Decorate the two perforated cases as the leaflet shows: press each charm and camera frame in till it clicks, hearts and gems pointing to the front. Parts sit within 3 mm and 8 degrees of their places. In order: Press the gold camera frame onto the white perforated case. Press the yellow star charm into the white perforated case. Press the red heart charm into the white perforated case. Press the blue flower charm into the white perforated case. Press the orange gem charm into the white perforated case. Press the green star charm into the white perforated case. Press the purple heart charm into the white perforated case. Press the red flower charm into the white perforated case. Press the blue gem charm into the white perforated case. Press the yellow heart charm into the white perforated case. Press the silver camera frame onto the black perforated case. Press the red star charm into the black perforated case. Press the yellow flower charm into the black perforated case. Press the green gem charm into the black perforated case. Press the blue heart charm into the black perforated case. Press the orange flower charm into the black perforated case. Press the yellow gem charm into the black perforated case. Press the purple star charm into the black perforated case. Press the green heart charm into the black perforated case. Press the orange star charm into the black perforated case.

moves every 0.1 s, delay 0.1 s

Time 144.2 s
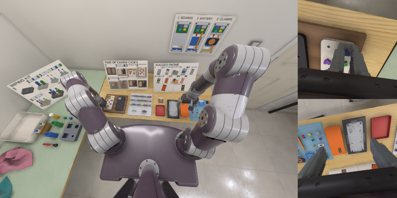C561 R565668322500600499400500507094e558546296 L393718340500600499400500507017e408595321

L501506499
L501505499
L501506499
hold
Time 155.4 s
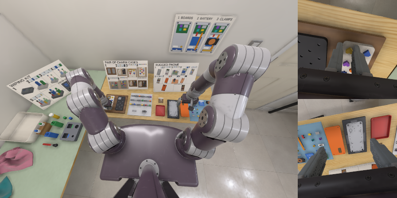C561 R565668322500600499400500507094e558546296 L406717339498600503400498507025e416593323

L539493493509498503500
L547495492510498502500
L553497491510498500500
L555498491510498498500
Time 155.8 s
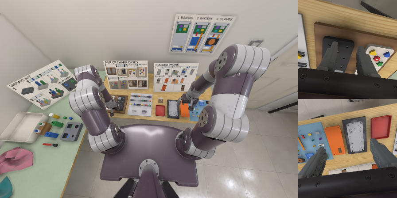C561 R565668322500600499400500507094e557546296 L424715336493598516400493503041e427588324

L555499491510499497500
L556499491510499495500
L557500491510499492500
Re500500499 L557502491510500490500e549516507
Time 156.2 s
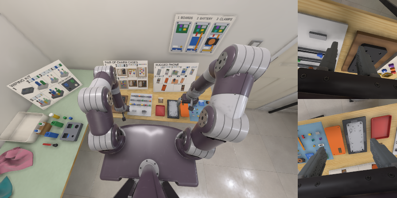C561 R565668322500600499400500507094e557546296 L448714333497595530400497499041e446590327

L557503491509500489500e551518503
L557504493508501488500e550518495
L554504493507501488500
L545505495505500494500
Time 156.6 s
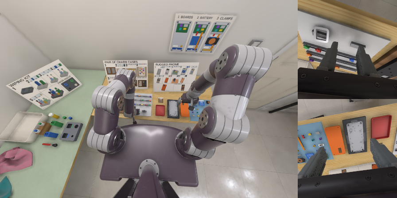C561 R564667322500600499400500507094e557546295 L472715330510590542401512499041e469596326

L534507497504499501500
L523507499504499505500
L513506500504498507500
L505503501503499505500
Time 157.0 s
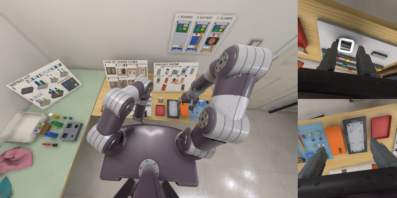C561 R564667322500600499400500507094e556546295 L484717329507587548400509498041e490601318

L501501500
hold
hold
hold
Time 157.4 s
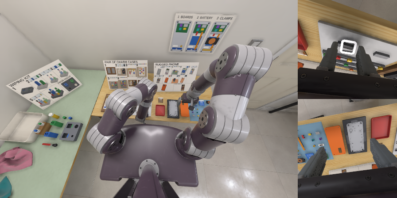C561 R564667322500600499400500507094e557546295 L486718330504587550400506498041e495602315

hold
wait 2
L498500500
hold
hold
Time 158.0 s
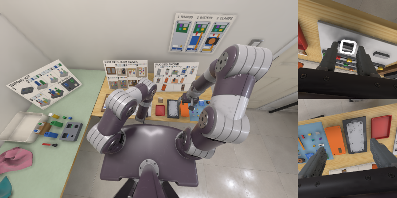C561 R564667322500600499400500507094e557546295 L485718330504587550400506498041e495602315

hold
L499503501501499500500
L499507503
L499506503
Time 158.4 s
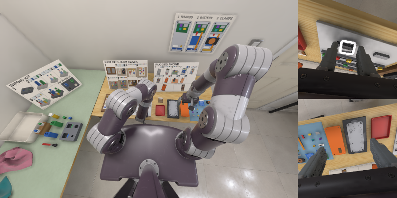C561 R564667322500600499400500507094e557546295 L485720330504586550400506497041e495603316

L500503502
hold
L499500499
L499500499500500500460
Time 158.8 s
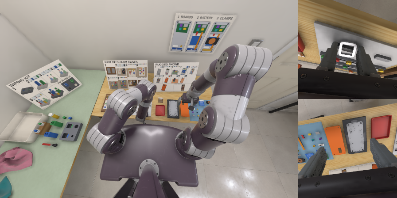C561 R564667322500600499400500507094e557546295 L485721331504586550400506497041e494605316

hold
hold
hold
L500498499
L500494499
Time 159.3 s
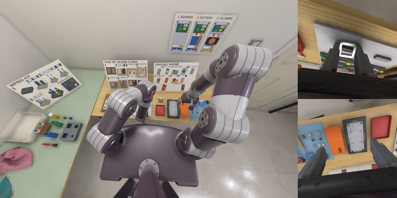C561 R564667322500600499400500507094e557546295 L485721331503586550400506497034e494605316

L498489500500500499500
L493487504498501497500
L486487508496501494500
L477489514496501493500
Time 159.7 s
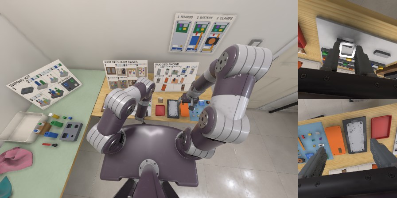C561 R564667322500600499400500507094e556546295 L484717332506587549400508498034e491601318

L469490519497502495500
L463492522496501501500
L459494523494500507500
L458495524493500510500
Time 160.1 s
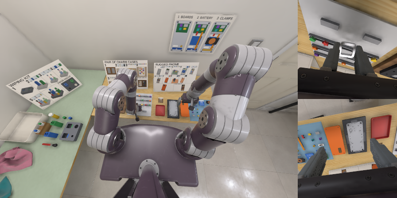C561 R565667322500600499400500507094e557546295 L472713340512589543401514499034e469594327

L458496524492500509500
L458498524491501507500
L458499524491501506500
Re501498506 L458500524491501505500e485498502
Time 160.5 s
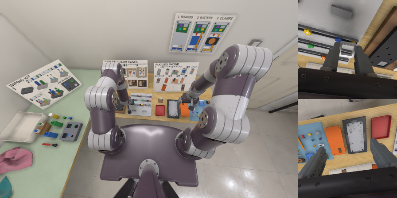C561 R564667322500600499400500507094e557546295 L454712350502595532400502500034e453588330

Re501498505 L460500524491501504500e474502505
Re500500501 L462501523491501502500e474506510
Re500501498 L463503521490502501500e475510510
L468504518491502500500e479513506
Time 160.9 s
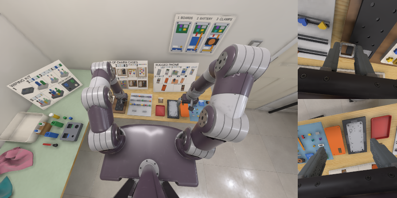C561 R565668322500600499400500507094e557546296 L436714361497598519400497502034e441590333

L474504513492502499500e483515504
L483504508492502499500
L491504505492502499500
L497503502495501499500
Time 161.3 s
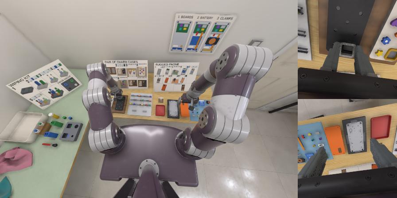C561 R565667322500600499400500507094e557546294 L425715367499600505400499506034e433595335

hold
hold
hold
hold
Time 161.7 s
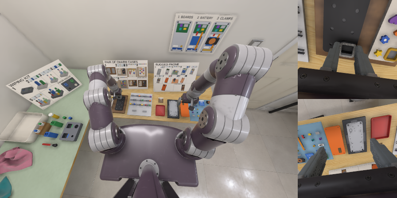C561 R565667321500600499400500507094e557546294 L424716368500600500400500507034e432597335

hold
hold
L501499499
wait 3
L500502499500501500500
L500505499
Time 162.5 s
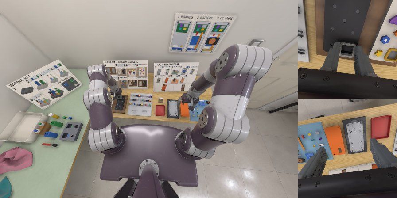C561 R565667322500600499400500507094e557546295 L424716368500600500400500507034e433597335

L500506498
L500507499501500501500
L500508499
L500510499
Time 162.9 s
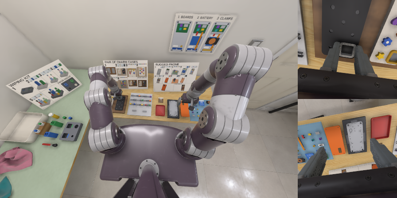C561 R565667322500600499400500507094e557546295 L424719368500600501400500508034e433600336

L500510499
L500509499
hold
hold
L500504499
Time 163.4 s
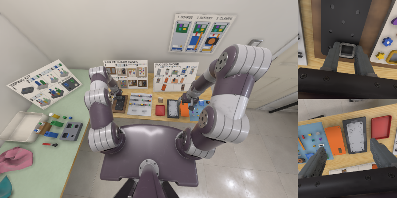C561 R564667322500600499400500507094e557546296 L423719369499600501400499508034e432601337

L501500499500500499510
L501500499500500500506
L501499499500500500500
hold
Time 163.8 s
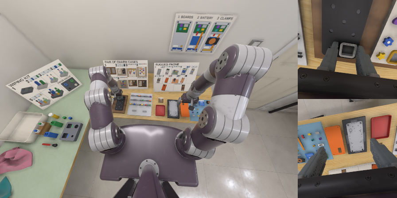C561 R565667322500600499400500507094e557546295 L424719368499600501400499508040e433600336

hold
L500494499
L501490499500499500500
L508490497500492500500
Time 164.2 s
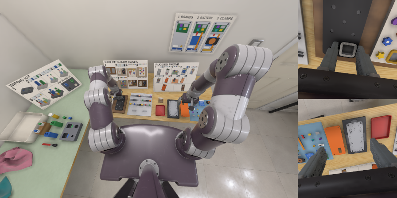C561 R565667322500600499400500507094e557546295 L424718368500600501400500507040e433599336

L516491495500485500484
L525492492500482500500
L533494490500482500500
L539495489500482499500
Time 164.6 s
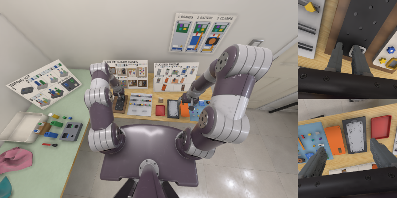C561 R565667322500600499400500507094e557546295 L432714365499600501401499485024e437594336

L543496487500481499500
L545498486499481499500
L545499487499482499500
L545499487500482499500
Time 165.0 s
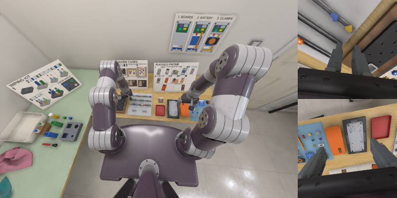C561 R565667322500600499400500507094e557546295 L451713360499600500409499458024e450591336

L545500487500482499500
L545502486500482499500
L544502487500481499500
L543503487500481499500
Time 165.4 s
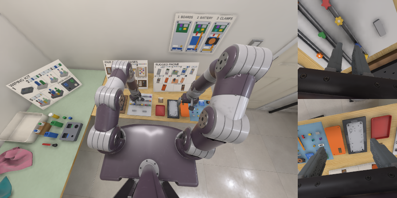C561 R564667322500600499400500507094e557546295 L470714355499600500425499434024e465590334

L542505488500482499500
L535506490500482499500
L527506491500482499500
L518507494500485499500
